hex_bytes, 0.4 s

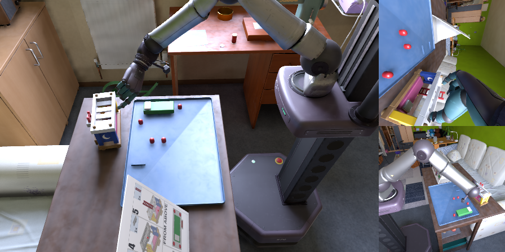R -261 713 719, -75 64 -16, 16 -5 -99, 52, tips 15 1 124, 15 92 125, 7 44 74, -10 40 66, -21 39 60. Base. Camera 872, -1 77 63, 100 1 0

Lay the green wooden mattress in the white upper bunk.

BBF5F364A8ACBDC8A0745800800800800800800800800800800800800800800800800800800
